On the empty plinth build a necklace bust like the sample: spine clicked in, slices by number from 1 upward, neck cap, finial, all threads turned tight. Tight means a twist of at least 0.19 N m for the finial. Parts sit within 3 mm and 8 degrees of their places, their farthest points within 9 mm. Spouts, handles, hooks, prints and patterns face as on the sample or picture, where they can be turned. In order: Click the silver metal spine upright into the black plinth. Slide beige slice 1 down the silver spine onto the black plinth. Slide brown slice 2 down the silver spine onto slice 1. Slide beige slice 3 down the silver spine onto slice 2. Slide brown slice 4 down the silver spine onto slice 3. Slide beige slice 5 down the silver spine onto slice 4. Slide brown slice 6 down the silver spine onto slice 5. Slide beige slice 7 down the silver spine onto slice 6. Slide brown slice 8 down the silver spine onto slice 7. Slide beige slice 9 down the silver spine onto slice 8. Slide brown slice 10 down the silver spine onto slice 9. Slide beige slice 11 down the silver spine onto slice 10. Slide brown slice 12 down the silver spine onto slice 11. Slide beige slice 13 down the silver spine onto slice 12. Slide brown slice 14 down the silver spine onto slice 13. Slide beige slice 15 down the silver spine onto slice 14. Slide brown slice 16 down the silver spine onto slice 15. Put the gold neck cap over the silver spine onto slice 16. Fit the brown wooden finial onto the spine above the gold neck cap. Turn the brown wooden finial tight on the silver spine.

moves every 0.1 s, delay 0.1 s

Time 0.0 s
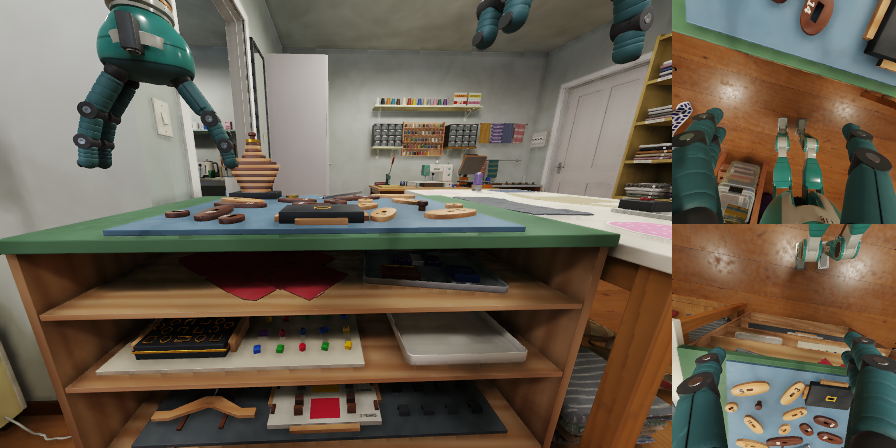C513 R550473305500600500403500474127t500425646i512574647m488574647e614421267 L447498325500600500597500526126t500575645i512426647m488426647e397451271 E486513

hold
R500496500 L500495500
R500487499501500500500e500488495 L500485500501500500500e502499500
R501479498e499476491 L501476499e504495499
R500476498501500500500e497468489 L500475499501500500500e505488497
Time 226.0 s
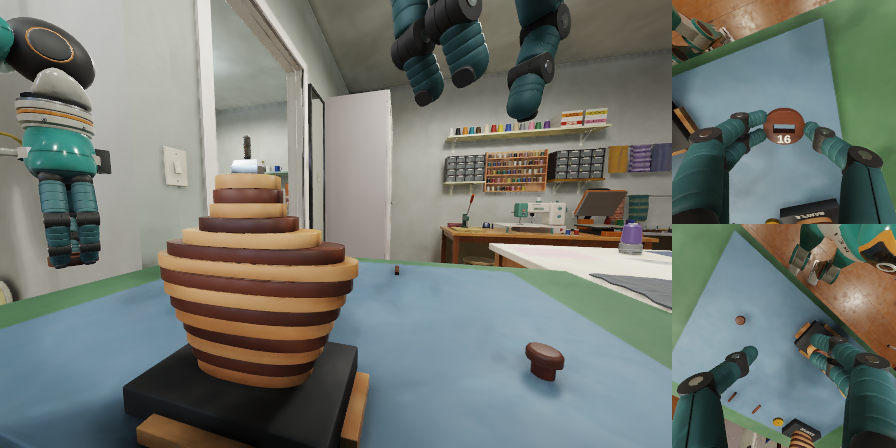C505 R525483285500600500411500455058t500462645i512537646m488537647e598436280 L418514321501600500424501565039t500530645i512474646m488473646e375458259 E500505

L542453475499545500500
L542452475500546500500
L542453475500545500500
L542454475499545500500e521481517
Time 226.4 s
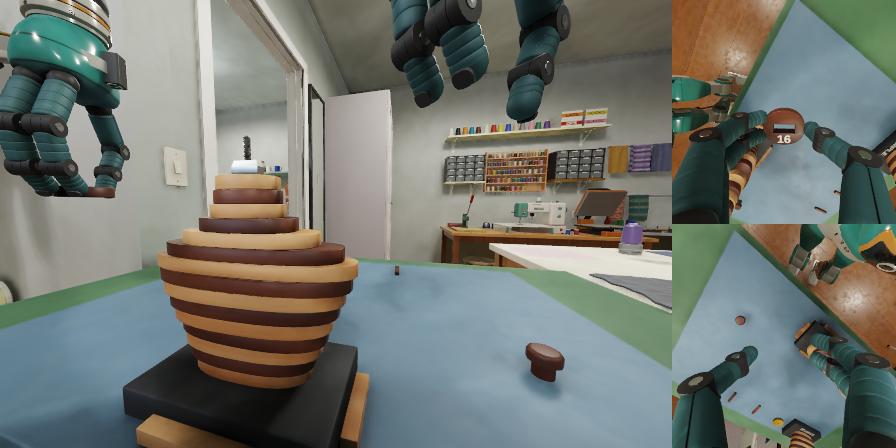C505 R525483286500600500411500454058t500462645i512537646m488537647e598436280 L436493310500600500482500598039t500530645i512474646m488473646e379452263 E500505

L543455475499545500500e525479519
L546461473499546499500e528477518
L548470471499546499500e530474515
L550487470499544500500e531476514
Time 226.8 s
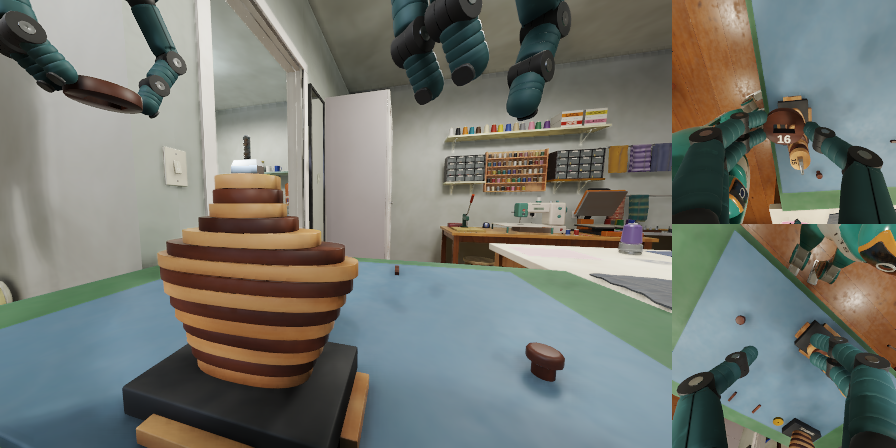C505 R525483286500600501411500454058t500462645i512537646m488537647e598436280 L455475299500600499548501588039t500530645i512474646m488473646e389443271 E500505

L549499471500540500500
L536511479500528500500
L520517488499515499500
L507513496499506499500
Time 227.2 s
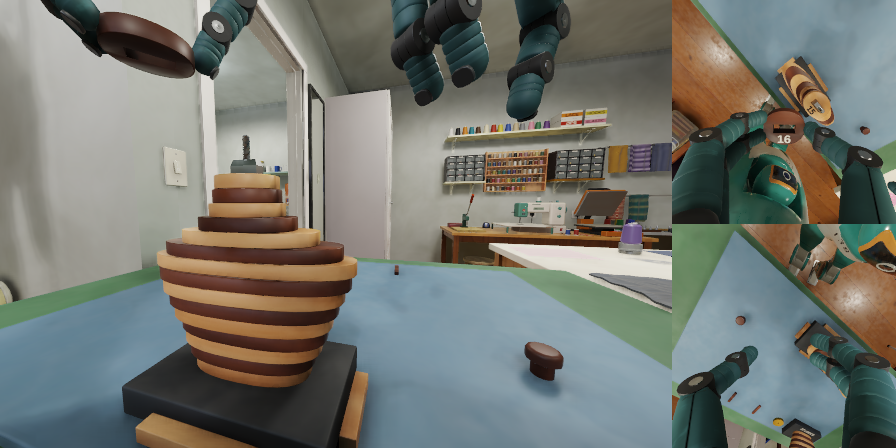C505 R525483286500600500411500454058t500462645i512537646m488537647e598436280 L473476288498600500585502553039t500530645i512474646m488473646e402436278 E500505

L501505499
L500501500500500499500
hold
hold
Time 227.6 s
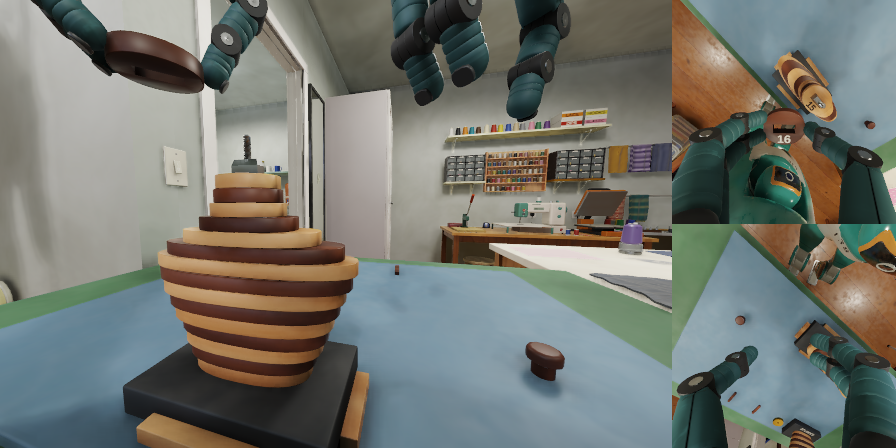C505 R525483286500600501411500454058t500462645i512537646m488537647e598436280 L474478288499600499586501550039t500530645i512474646m488473646e403438279 E500505

B500502496
B499506489
B498511479
B498517471
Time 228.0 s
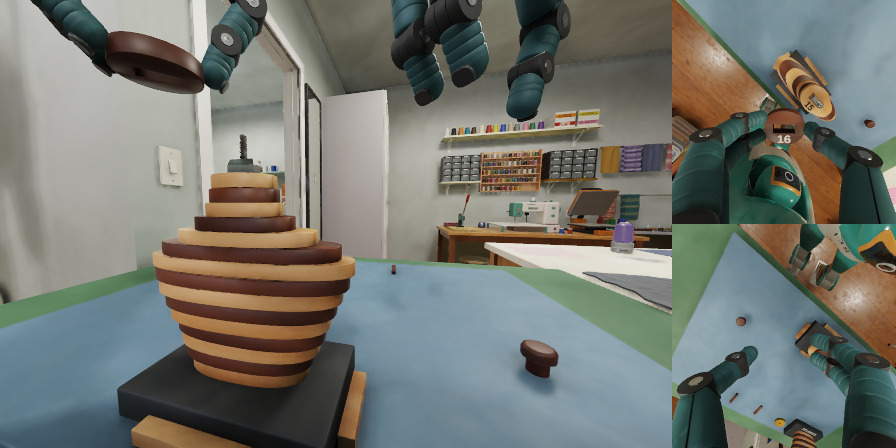C505 R525483286500600500411500454058t500462645i512537646m488537647e598436281 L474478288499600499586501550039t500530645i512474646m488473646e402438278 E500505

B498521463
B498525457
B497528450
B497531444
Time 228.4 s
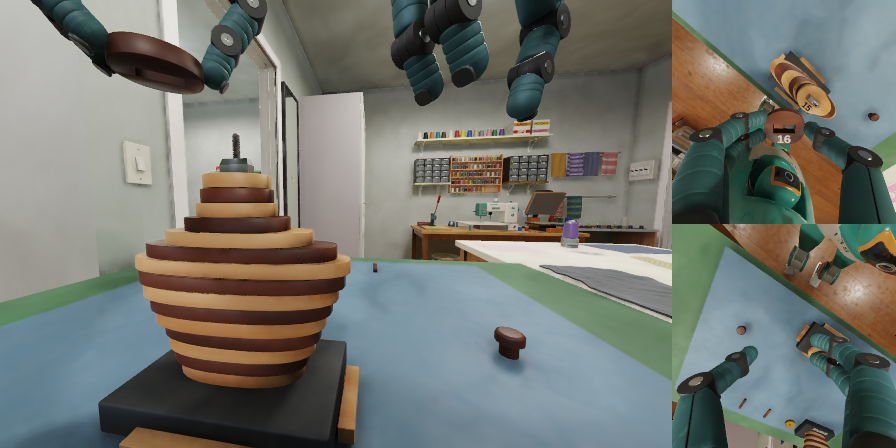C505 R525483286500600500411500454058t500462645i512537646m488537647e598436282 L474478288499600499586501550039t500530645i512474646m488473646e403438278 E500505

B497534440
B497536437
B497537434
B497538432
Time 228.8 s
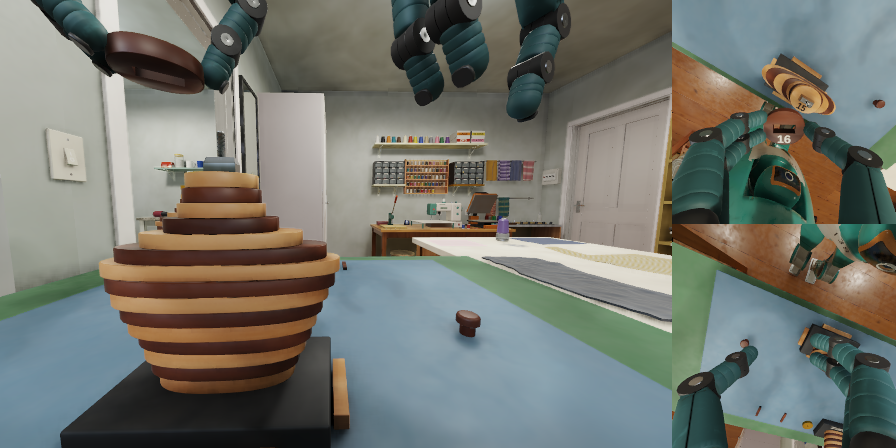C505 R525483286500600501411500454058t500462645i512537646m488537647e598436283 L474478288500600499586501550039t500530645i512474646m488473646e403438277 E500505

B497538433
B497538434
B497536436
B497535439
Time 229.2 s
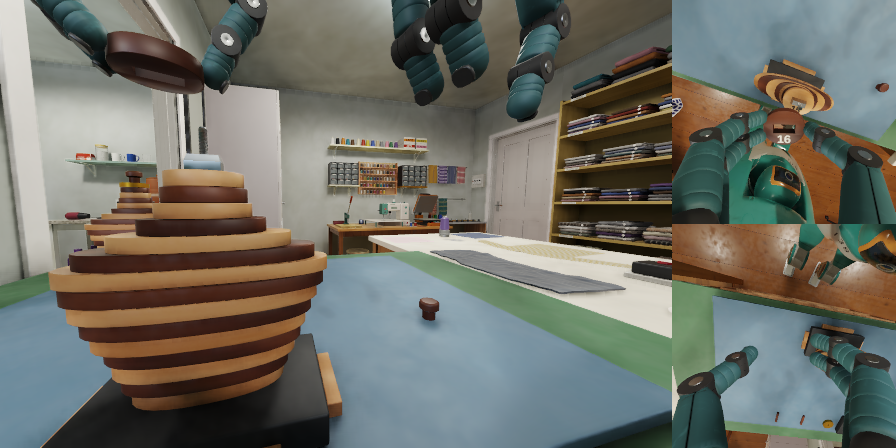C505 R525483286500600501411500454058t500462645i512537646m488537647e598436283 L474478288500600499586501550039t500530645i512474646m488473646e403438277 E500505

B497532443
B497529448
B497525454
B498522461
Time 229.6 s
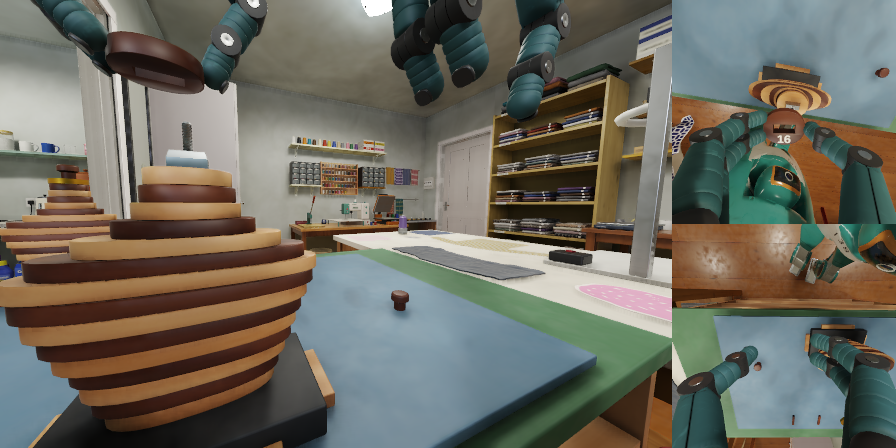C505 R525483286500600501411500454058t500462645i512537646m488537647e598436282 L474478288500600499586501550039t500530645i512474646m488473646e403438278 E500505

B498518469
B498513477
B499508486
B500503494
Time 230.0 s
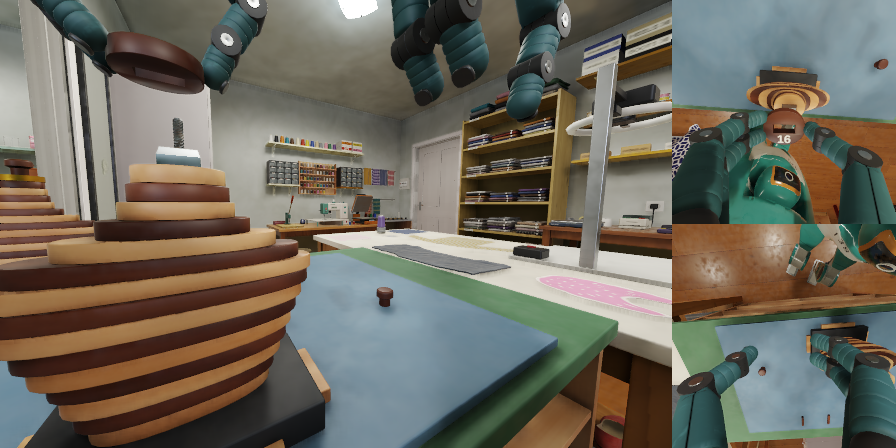C505 R525483286500600501411500454058t500462645i512537646m488537647e598436281 L474478288500600499586501550039t500530645i512474646m488473646e403438279 E500505

hold
hold
hold
hold
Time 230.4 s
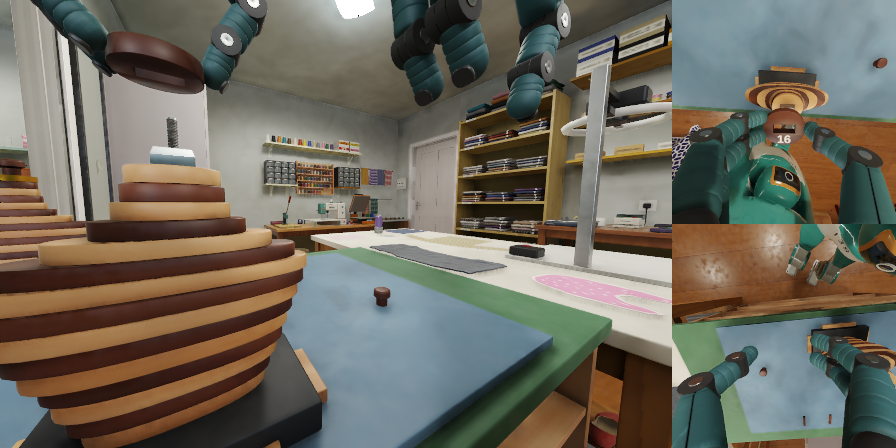C505 R525483286500600500411500454058t500462645i512537646m488537647e598436280 L474478288500600499586501550039t500530645i512474646m488473646e403438279 E500505

L501509502500502500500
L503517504500505500500
L502515504
L500509501
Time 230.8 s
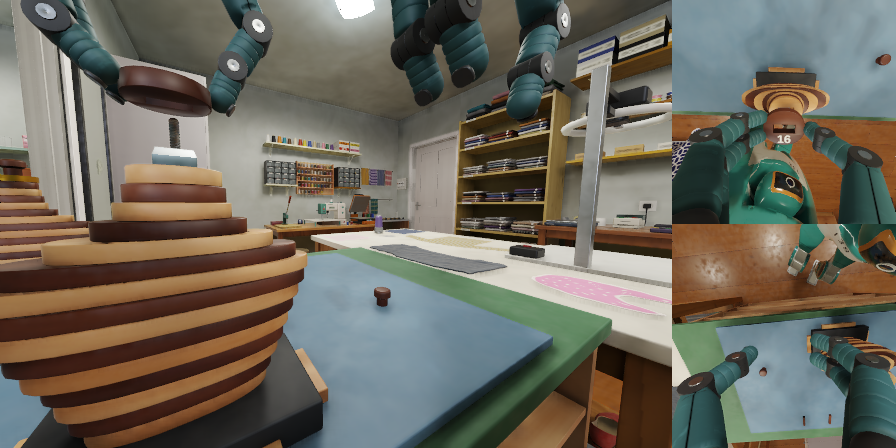C505 R525483286500600500411500454058t500462645i512537646m488537647e598436280 L475483289499600499588501547039t500530645i512474646m488473646e403440280 E500505

L500510500
L500514500
L500514500
L500512500
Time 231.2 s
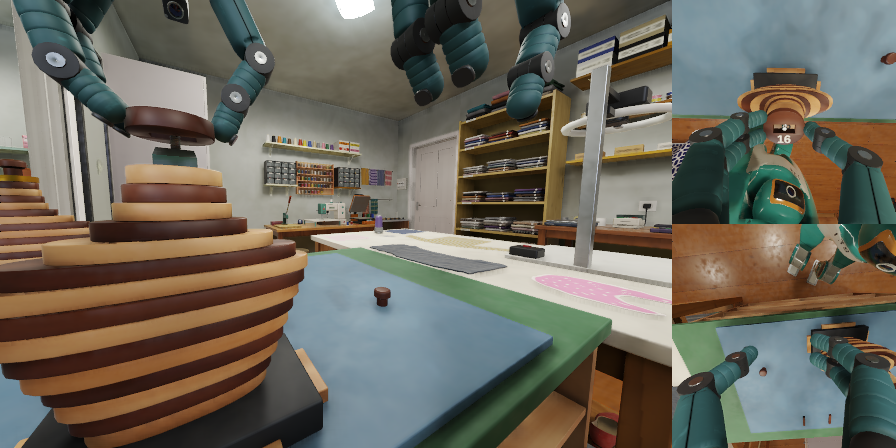C505 R525483286500600501411500454058t500462645i512537646m488537647e598436280 L475487289499600499588501547039t500530645i512474646m488473646e402442281 E500505

L500511500
L500510500t500491498i500507499m500508498
L500506500t500497500i500502500m500503500
Lt500501500i500499500m500499500
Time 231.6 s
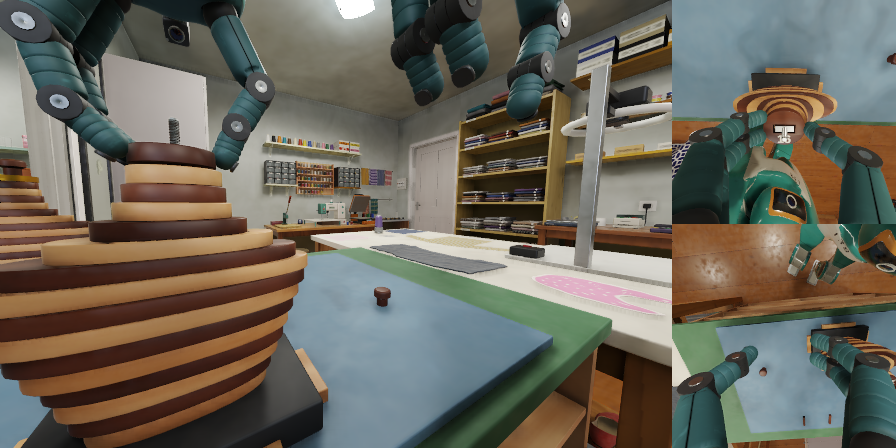C505 R525483286500600500411500454058t500462645i512537646m488537647e598436280 L475492289499600499588501547040t500530645i512474646m488473646e402445282 E500505

Lt500502500i500498500m500498500
Lt500503500i500497500m500497500
Lt500504500i500496500m500496500
Lt500504500i500494500m500495500
Lt500502500
Lm500497500
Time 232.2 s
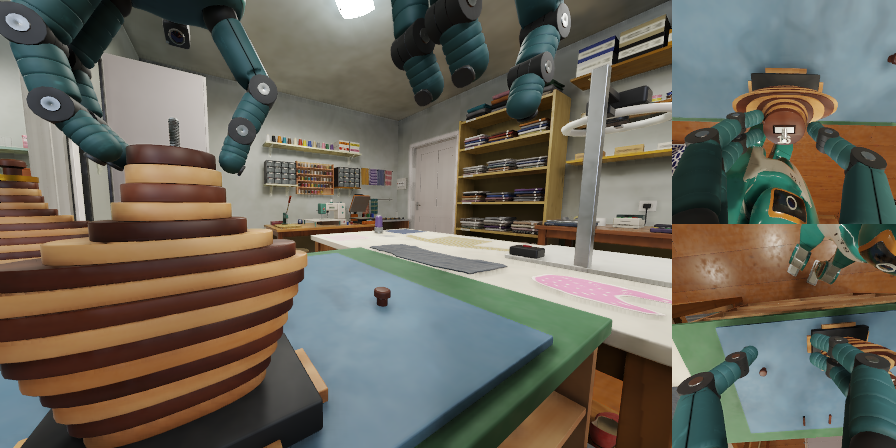C505 R525483286500600500411500454058t500462645i512537646m488537647e598436280 L475492289500600500588501547049t500535646i512469646m488469646e402445282 E500505

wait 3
Lt500502501i500497501m500498501
Lt500511503i500488503m500488503
Lt500524503i500479503m500475503
Lt500530501i500468500m500466500
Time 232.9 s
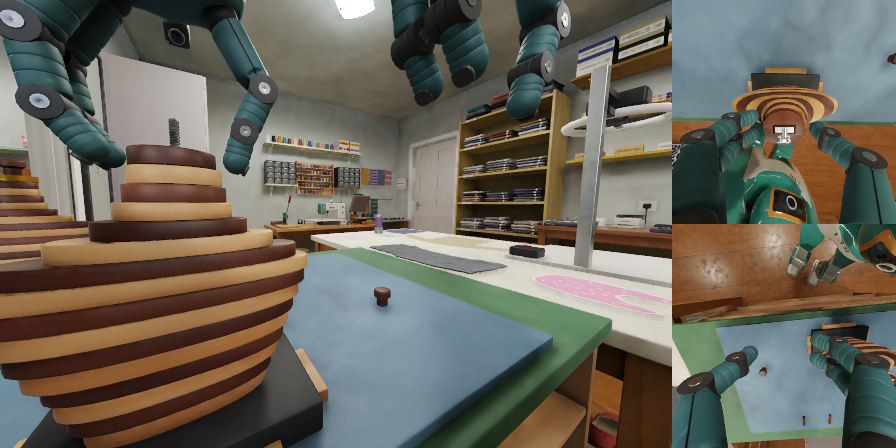C505 R525483286500600500411500454058t500462645i512537646m488537647e598436280 L475492289500600500588501547060t500539647i512462648m488463648e402445282 E500505

Lt500526498i500471498m500475498
Lt500516497i500481497m500483497
Lt500510497
hold
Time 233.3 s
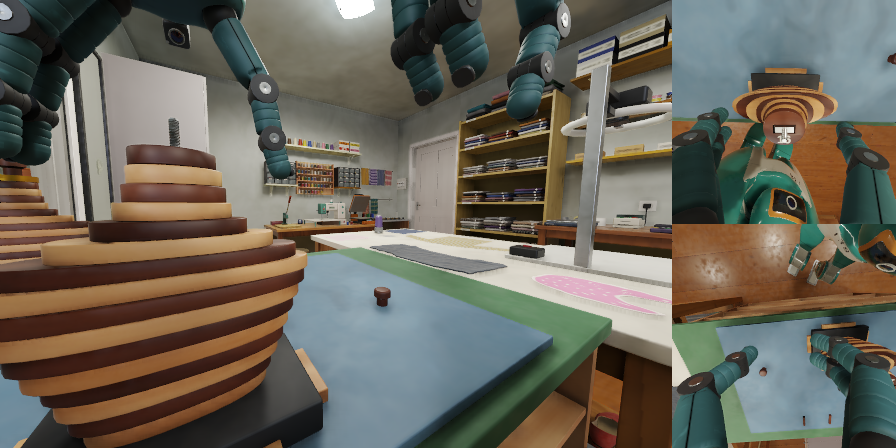C505 R525483286500600500411500454058t500462645i512537646m488537647e598436280 L475492289500600500588501547124t500571647i512429648m488430648e402445282 E500505

Lt500502499m500499499
L500493500t500492500i500508500m500509500
L500480500t500488500i500511500m500512500
L496473504500498500500t500489499i500510499m500511499
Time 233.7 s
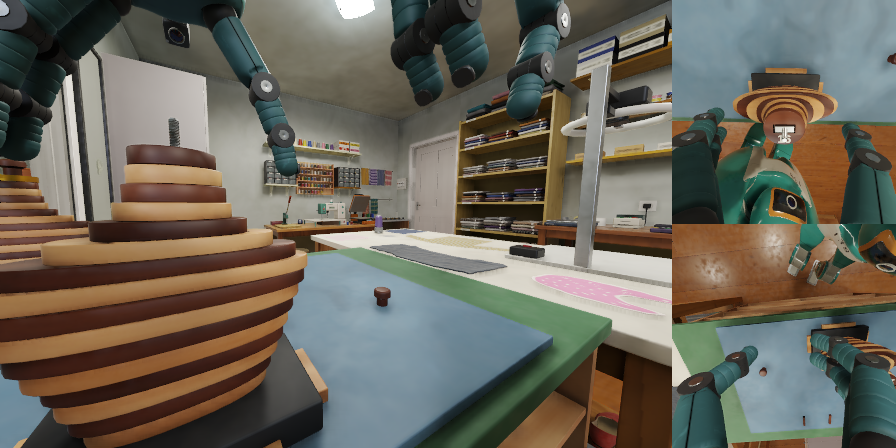C505 R525483286500600500411500454058t500462645i512537646m488537647e598436280 L475491289500600499588501547126t500573646i512429647m488428647e402444282 E500505

L488474513500495500500t500491499i500510499m500510499
L476488524500491500500t500493499i500510499m500510499
L466509535500486500500t500494500i500512500m500512500e478509488
L460526542500483500500t500494500i500512500m500512500e477515489
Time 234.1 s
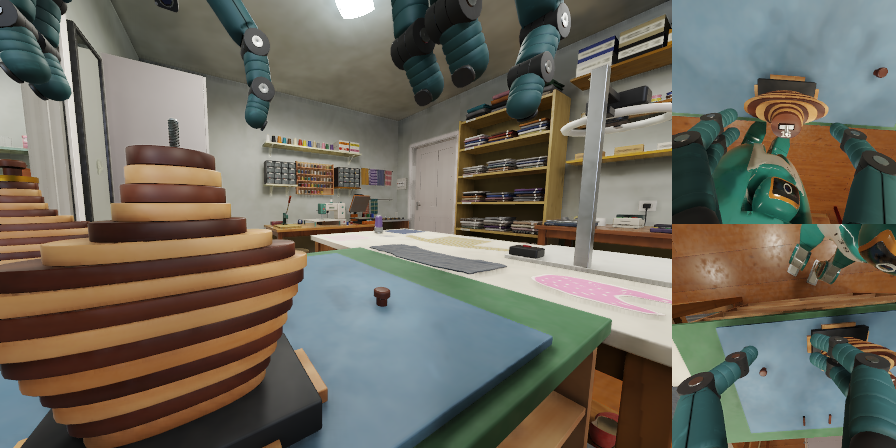C505 R525483286500600501411500454058t500462645i512537646m488537647e598436280 L470482294500600500585500553099t500559645i512443647m488443646e399442279 E500505

L457531545500483500500t500493500i500513496m500513495e478518490
L458529543500483500500t500492500i500512492m500512491
L458531543500482501500t500492500i500509491m500507493
L459530544501482501500t500492497m500505493
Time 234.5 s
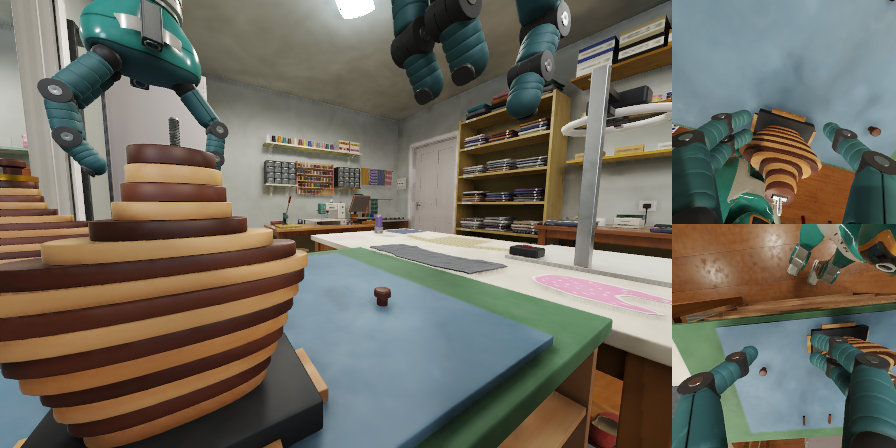C505 R525483286500600500411500454058t500462645i512537646m488537647e598436280 L452493312500600498569501572075t500552645i512459643m488460642e390449275 E500505

L458531544501483500500t500491494i500504494m500504494
L459530544501483500500t500491490i500503495
L459530544501483501500t500494493
L460529544501483501500t500496494
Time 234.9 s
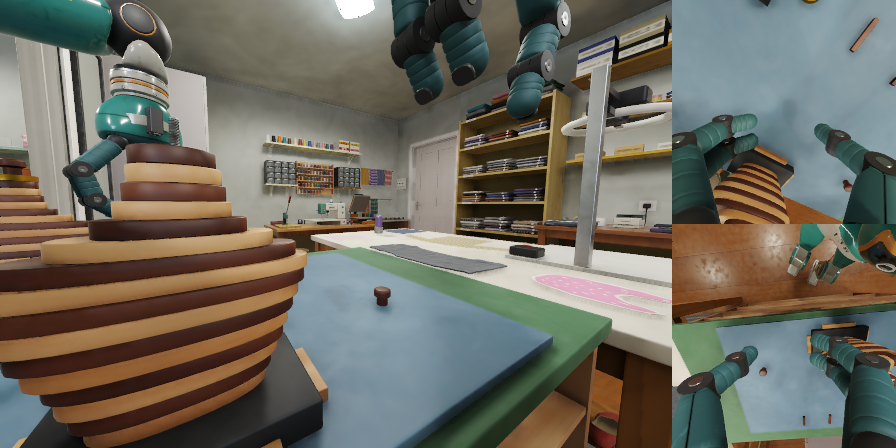C505 R525483286500600501411500454058t500462645i512537646m488537647e598436280 L433506331500600498548502588057t500540640i512466634m488466634e387456274 E500505

L459530544501483500500t500497496
L461530543501483500500t500498501i500501500m500501500
L462531541501484501500t500497502i500503499m500504499
L470531535502487501500t500500498i500499500m500500499
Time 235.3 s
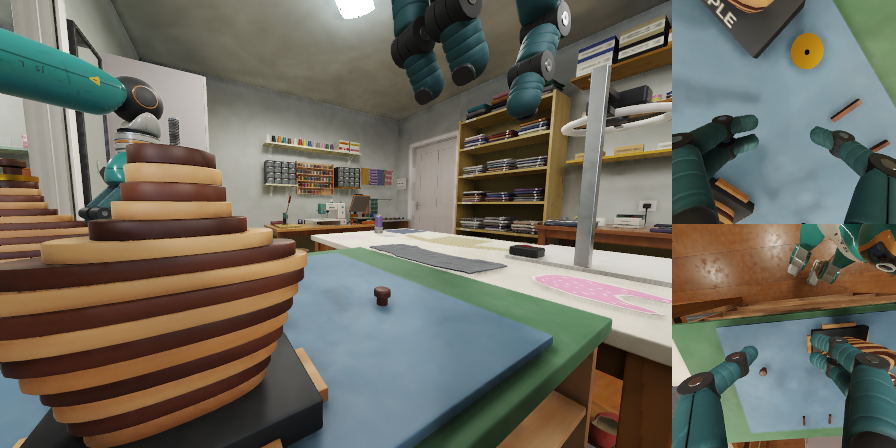C505 R525483286500600501411500454058t500462645i512537646m488537647e598436280 L415519349500600498524502597052t500535634i512467633m488466633e391464280 E500505

L480530524502491500500t500500497i500499500m500499500
L489523514501495500500t500501497
L496513506
L501505502
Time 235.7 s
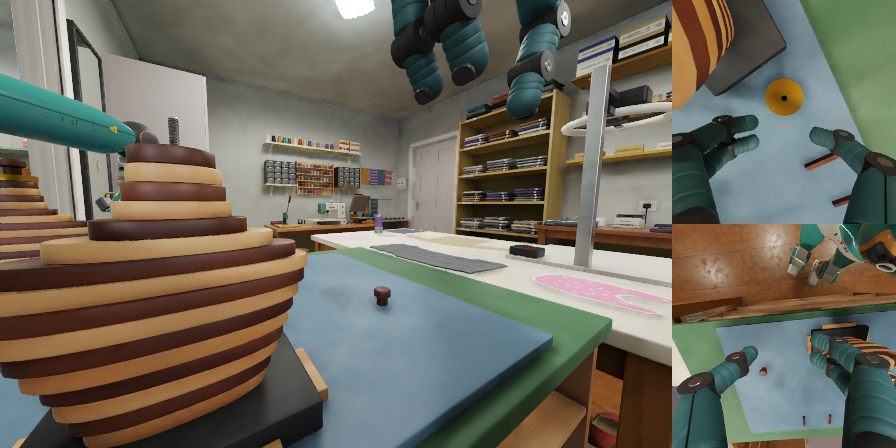C505 R525483286500600501411500454058t500462645i512537646m488537647e598436280 L405532360500600499509501600051t500535632i512467633m488467633e398471286 E500505

hold
hold
hold
L496500504504499505500
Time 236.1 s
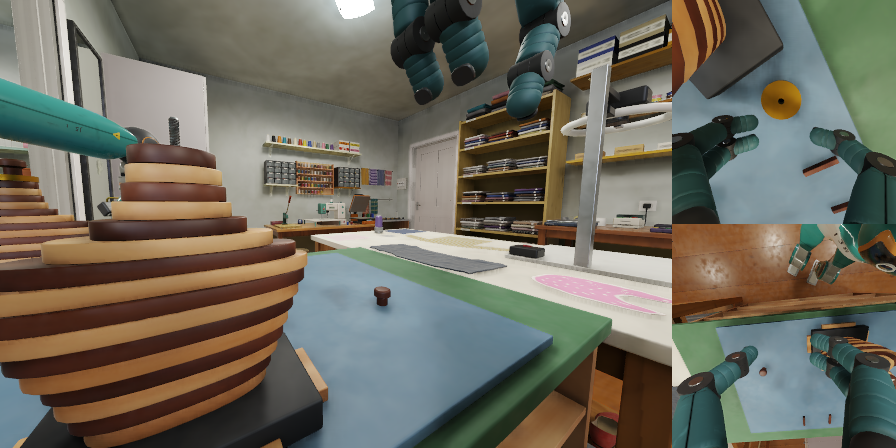C505 R525483286500600501411500454058t500462645i512537646m488537647e598436280 L405533360500600499509501600051t500535632i512467633m488467633e398472287 E500505

L492501508508499510500
L489502510510499513500
L488502511510498514500e496493496
L489502510510498513500
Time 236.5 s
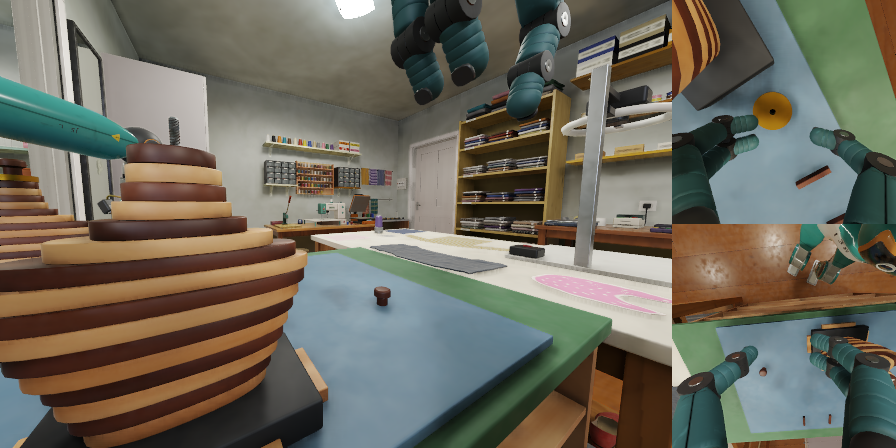C505 R525483286500600500411500454058t500462645i512537646m488537647e598436280 L402534363488599508508493599051t500535632i512467633m488467633e396471285 E500505

L491501509509499512500
L493502507507500509500
L495501505505500506500
hold
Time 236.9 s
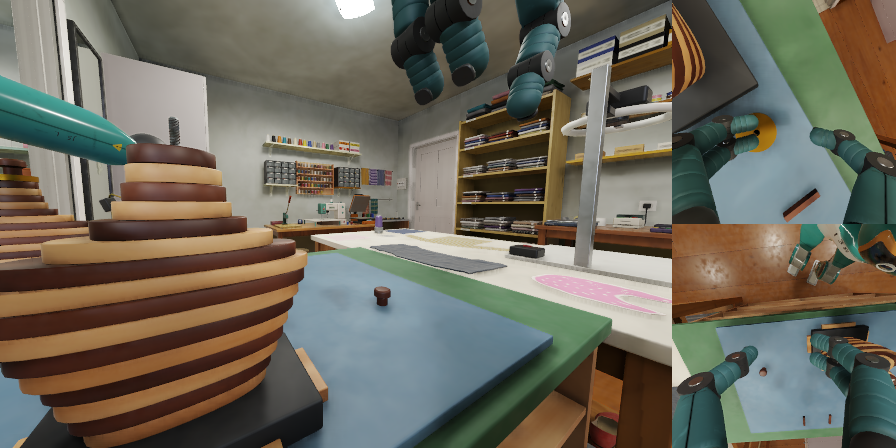C505 R525483286500600500411500454058t500462645i512537646m488537647e598436280 L397534367471593520509482598051t500535632i512467633m488467633e395469284 E500505

L499500501
L499500500500499501500
hold
L500500500500500500500
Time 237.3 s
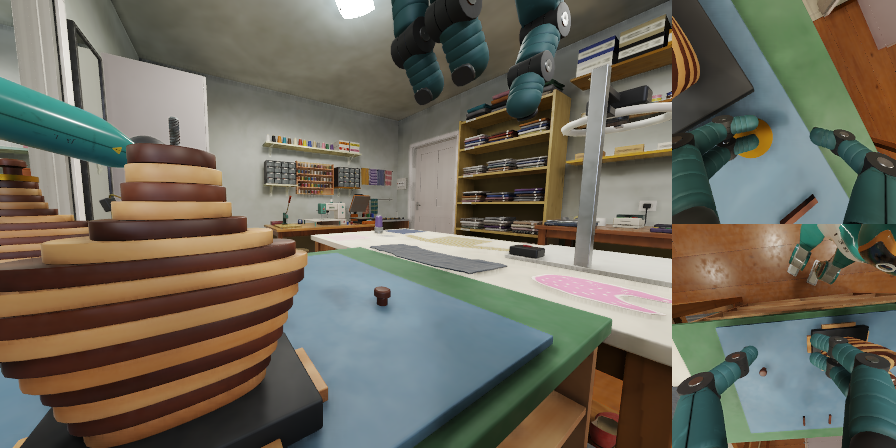C505 R525483286500600500411500454058t500462645i512537646m488537647e598436280 L396534368468592522509480598051t500535632i512467633m488467633e395469284 E500505

hold
hold
L500503500
L500505500
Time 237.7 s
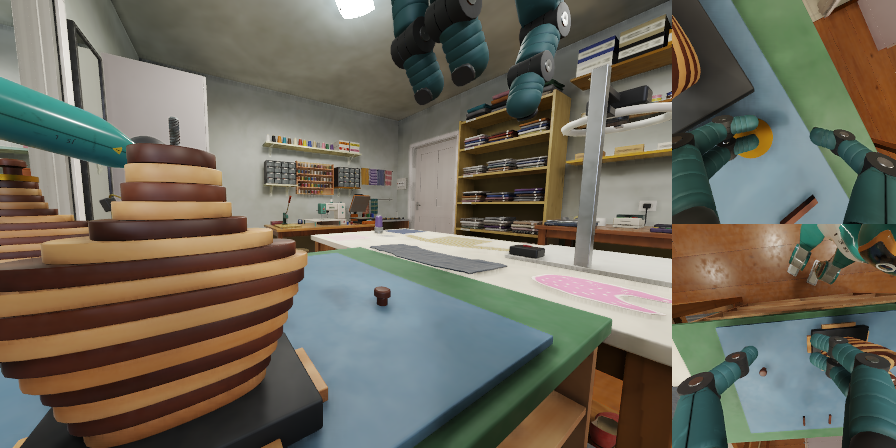C505 R525483286500600500411500454058t500462645i512537646m488537647e598436280 L396534368468592522509480598051t500535632i512467633m488467633e395469284 E500505

L500506500
L500506500
L500506500
L500506500
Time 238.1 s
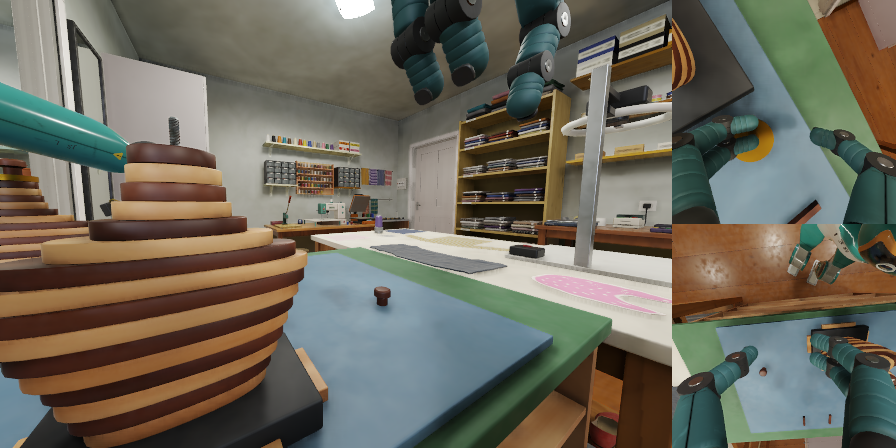C505 R525483286500600500411500454058t500462645i512537646m488537647e598436280 L396536368468592522509480598051t500535632i512467633m488467633e395470284 E500505

L500499500
hold
Lm500497501
Lm500499500
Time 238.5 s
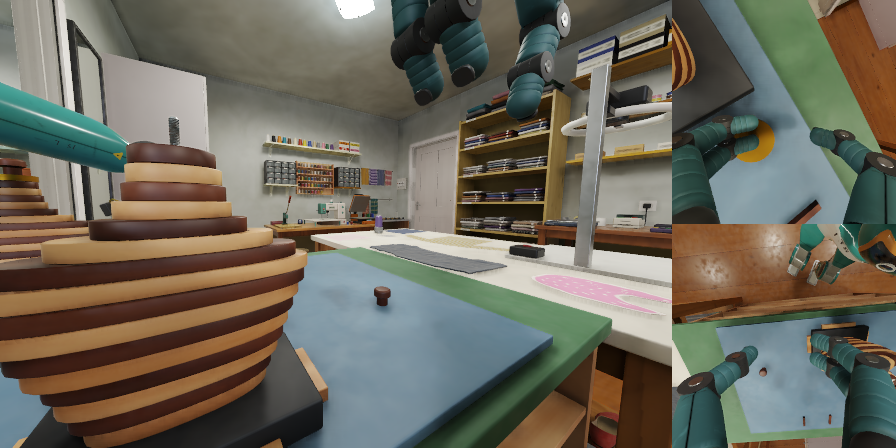C505 R525483286500600500411500454058t500462645i512537646m488537647e598436280 L396536368468592522509480598051t500535632i512467633m488467633e395470284 E500505

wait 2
L503501502
L506501503
L508500504
L507500504
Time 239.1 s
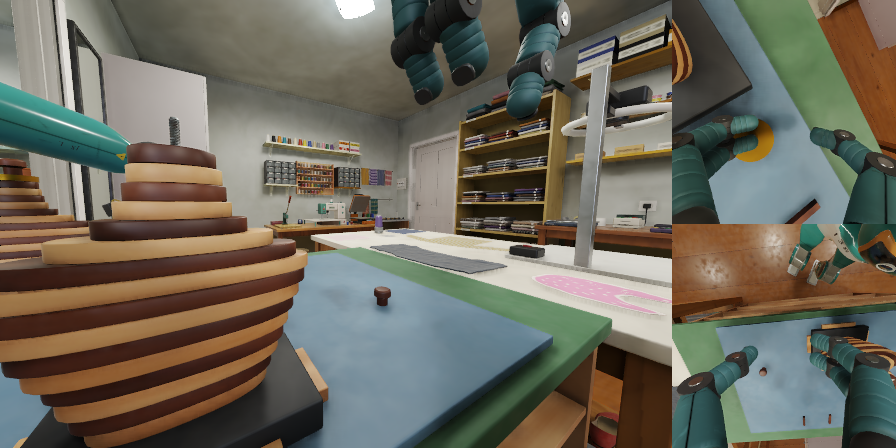C505 R525483286500600501411500454058t500462645i512537646m488537647e598436280 L397537369468592522509480598052t500535632i512467633m488466633e396470285 E500505

hold
hold
hold
L500492499
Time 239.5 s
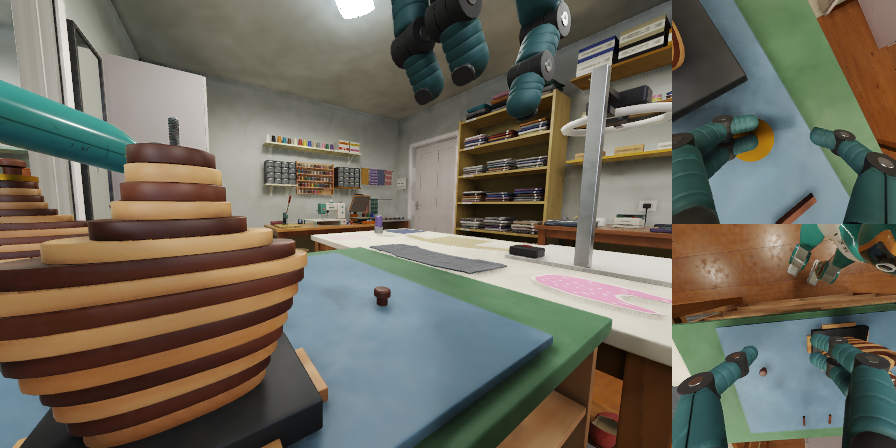C505 R525483286500600500411500454058t500462645i512537646m488537647e598436280 L399536370468592522509480598052t500535632i512467633m488466633e398470286 E500505

L501485498499500498500
L504487493495501493500
L507495488490501487500
L508500486488502484500
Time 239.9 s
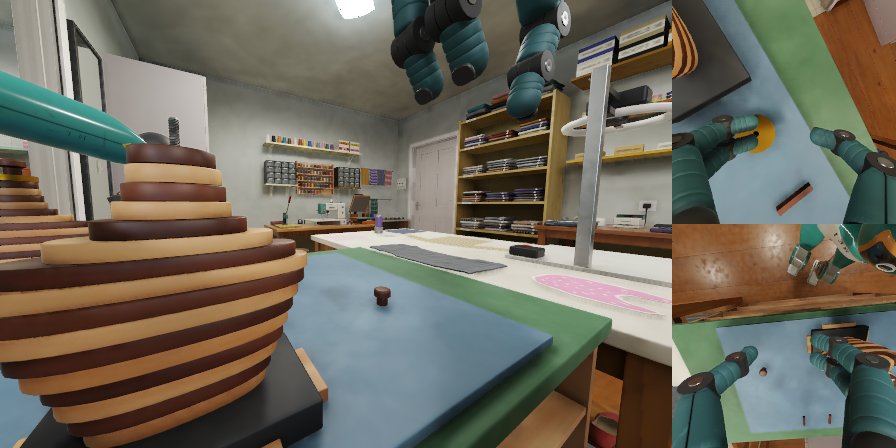C505 R525483286500600501411500454058t500462645i512537646m488537647e598436280 L400532368472594519509482598052t500535632i512467633m488466633e397469286 E500505

L509501486488502484500
L507502487490501487500
L506502490492501490500
L504501494495501494500
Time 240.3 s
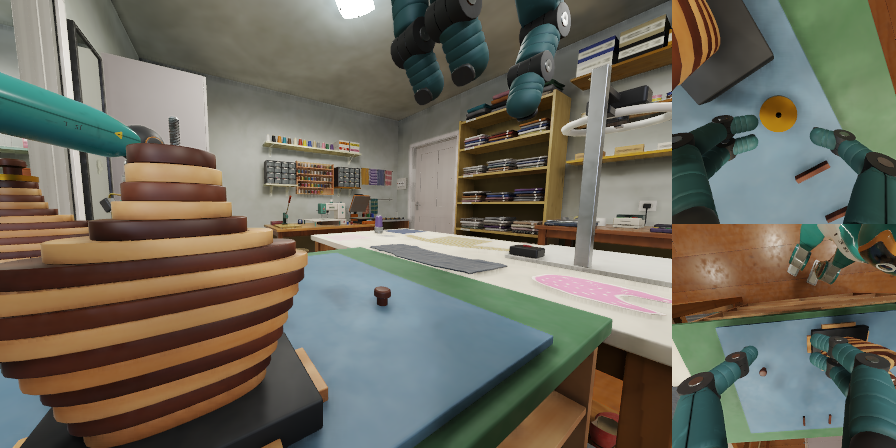C505 R525483286500600500411500454058t500462645i512537646m488537647e598436280 L404533362494600504508497600052t500535632i512467633m488466633e398470286 E500505

hold
L500500499499500499500
hold
hold
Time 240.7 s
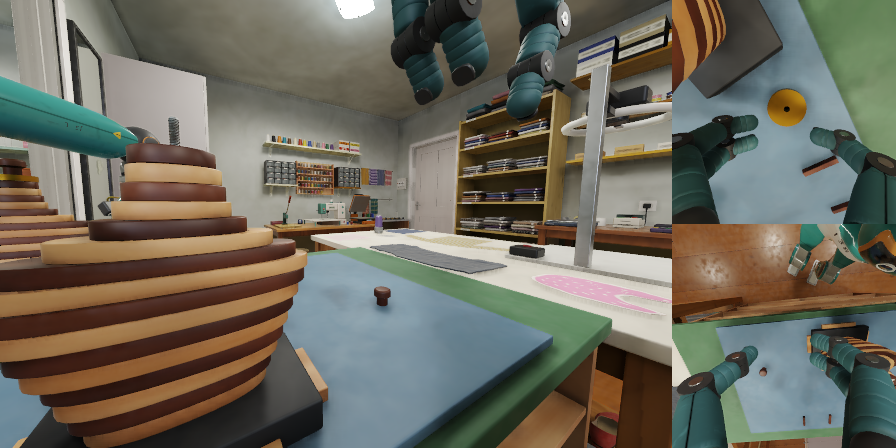C505 R525483286500600500411500454058t500462645i512537646m488537647e598436280 L405533360500600499509501600052t500535632i512467633m488466633e399471287 E500505

hold
L495507502
L490514504
L490517504
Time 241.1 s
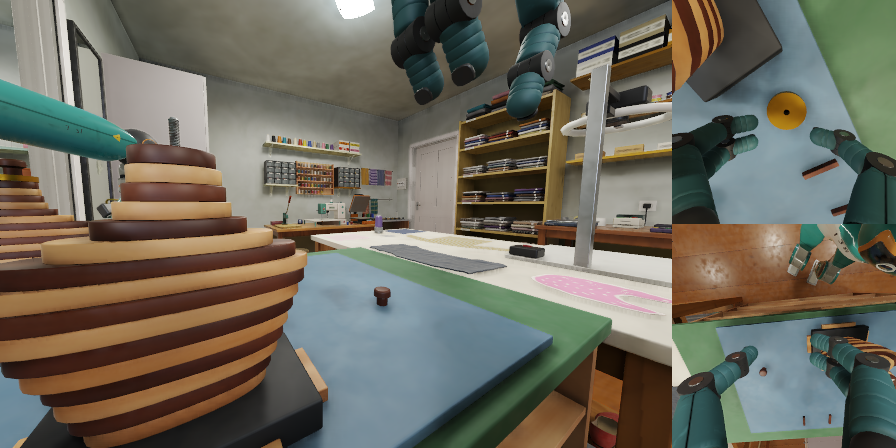C505 R525483286500600501411500454058t500462645i512537646m488537647e598436280 L404535361500600499509501600052t500535632i512467633m488466633e399472287 E500505

L494516502
L497514501
L499512501
L500508500
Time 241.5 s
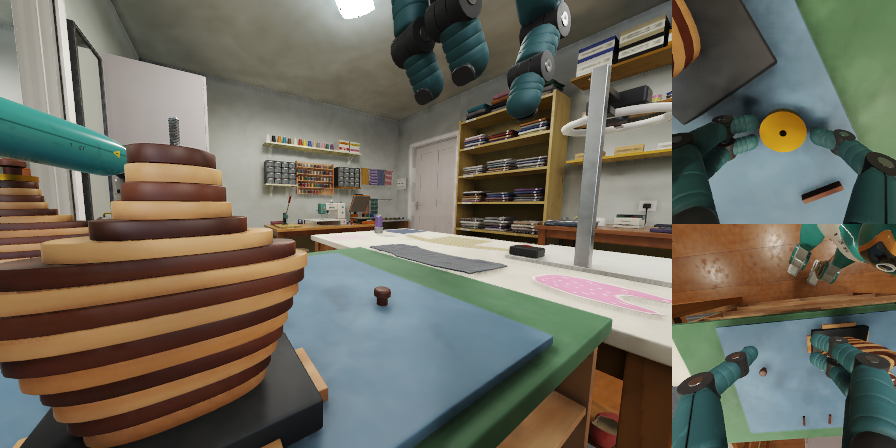C505 R525483286500600500411500454058t500462645i512537646m488537647e598436280 L401541362500600499509501600052t500535632i512467633m488466633e400475288 E500505

hold
hold
Lt500495498i500504498m500505498
Lt500488498i500512498m500513498
Lt500496499i500502499m500503499
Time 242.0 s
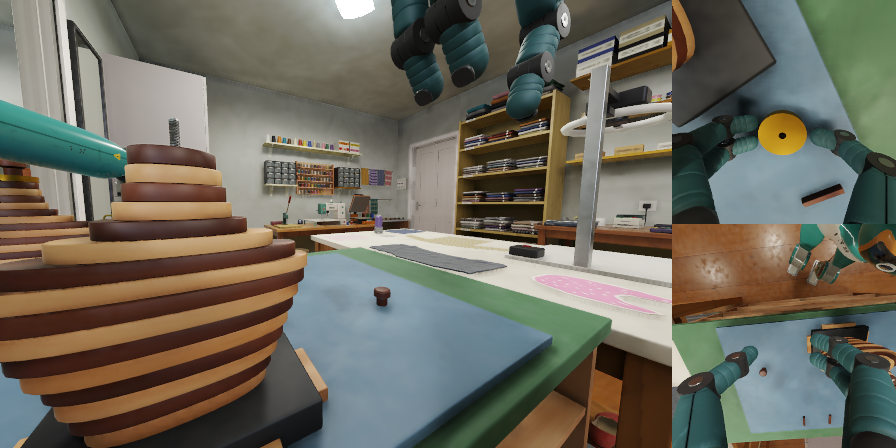C505 R525483286500600500411500454058t500462645i512537646m488537647e598436281 L401542362500600499509501600051t500534631i512467632m488466632e401476288 E500505

Lt500495498i500503498m500504498
Lt500494497i500504498m500505498
Li500504498m500505498
Lt500492497i500507498m500508498
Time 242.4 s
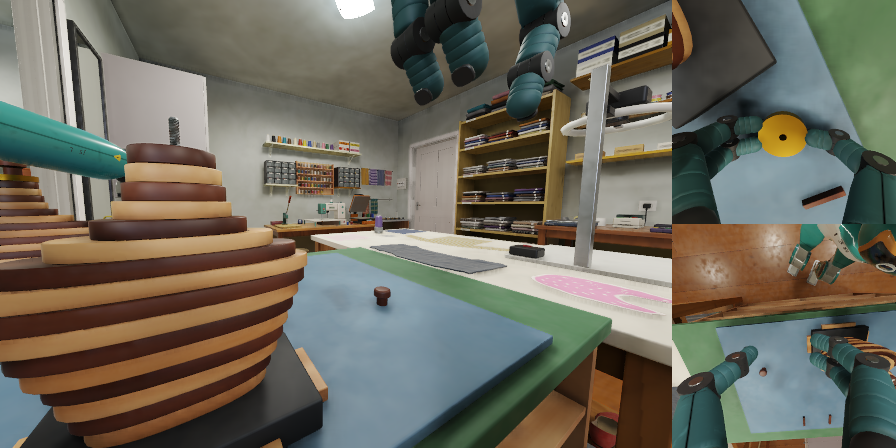C505 R525483286500600500411500454058t500462645i512537646m488537647e598436281 L401542362500600499509501600040t500529629i512472630m488471630e401476288 E500505

Lt500492498
hold
L501498500
L506487500
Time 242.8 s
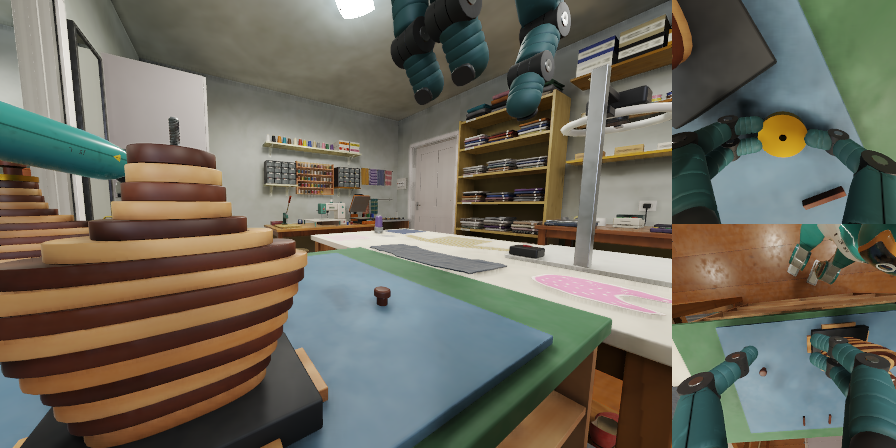C505 R525483286500600501411500454058t500462645i512537646m488537647e598436280 L401542362500600499509501600039t500528629i512473630m488472630e401476288 E500505

L513473498500499501500
L522463489500496501500t500494498i500504499m500505499
L529460479500492500500
L533460469500487499500
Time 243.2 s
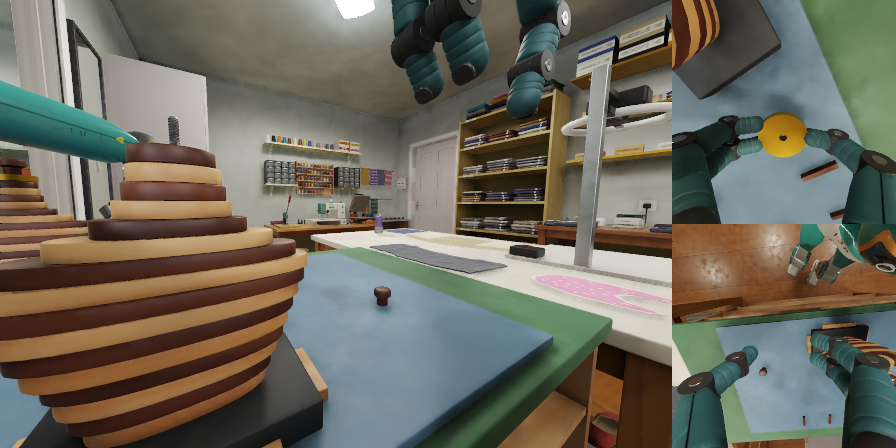C505 R525483286500600500411500454058t500462645i512537646m488537647e598436280 L407533360499600499507501600039t500528629i512473630m488472630e398471286 E500505

L536462462499484499500i500505499m500506499
L537462459499482500500t500493497m500507498
L538462459499482500500t500492497i500506498m500508498
L538462459499482499500
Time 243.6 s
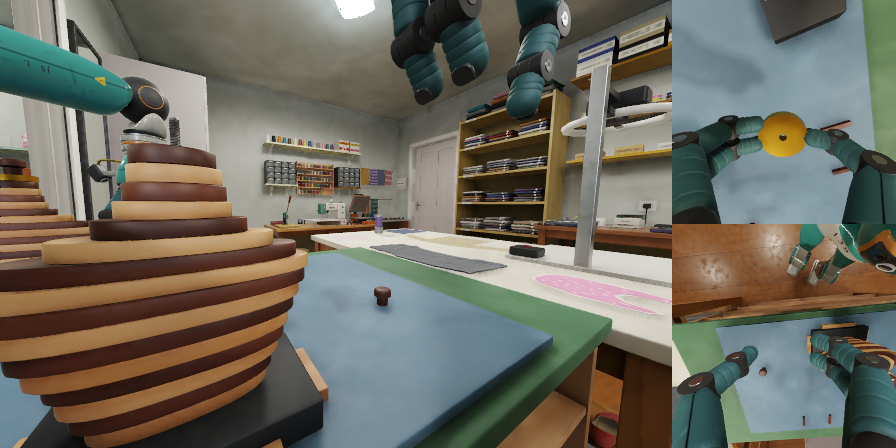C505 R525483286500600500411500454058t500462645i512537646m488537647e598436280 L422516345499600499485500599039t500528629i512473630m488472630e390461279 E500505

L538462459499482499500t500491497i500507498e497478490
L538462459499482500500e501477493
L538462459499482500500e504478496
L538463459499482499500
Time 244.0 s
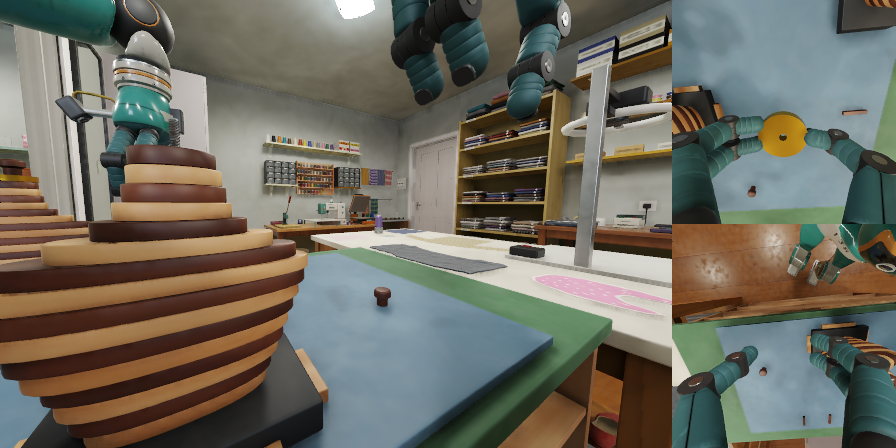C505 R525483286500600500411500454058t500462645i512537646m488537647e598436280 L438500328500600500460500591039t500528629i512473630m488472630e388452274 E500505

L539461459500483499500
L539467457499483500500
L541472456499482500500
L542484454499482500500
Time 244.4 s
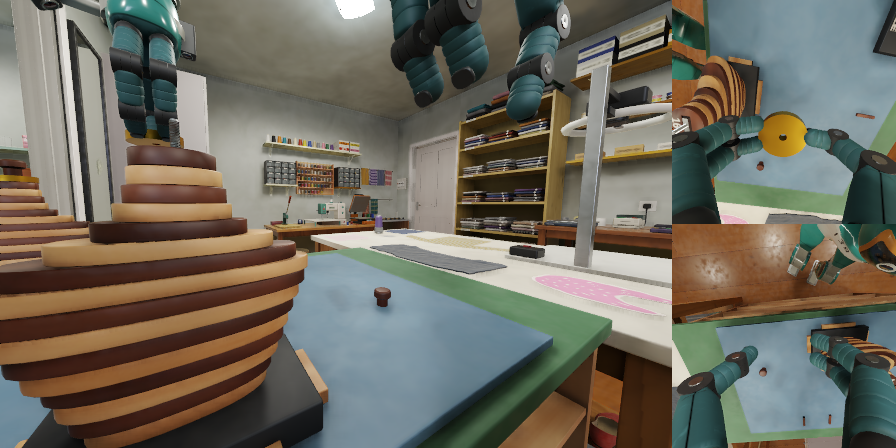C505 R525483286500600500411500454058t500462645i512537646m488537647e598436280 L455484310500600500437500578039t500528629i512473630m488472630e392443274 E500505

L542495455499483500500e519480504
L533507463499486499500e517486504
L522515476500491499500
L511514488500495499500
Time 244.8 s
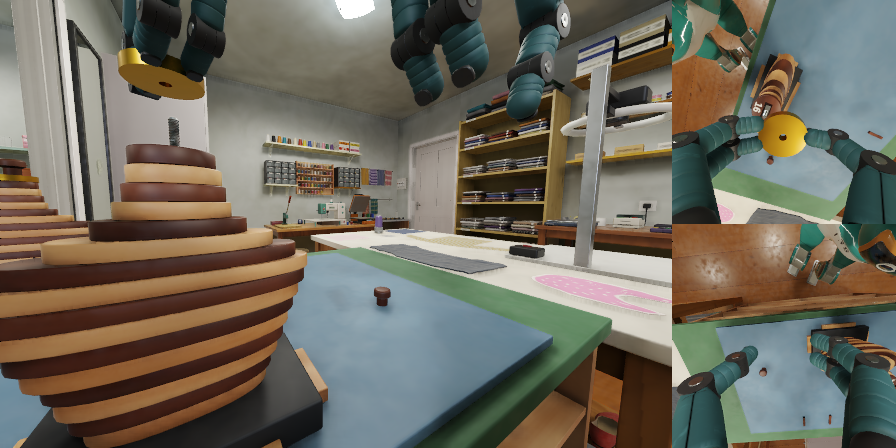C505 R525483286500600500411500454058t500462645i512537646m488537647e598436281 L472481292500600500421500561039t500528629i512473630m488472630e400435275 E500505

L504508497t500492497i500506498m500507498
L500503500499500500500t500494498i500504499m500506499
hold
hold
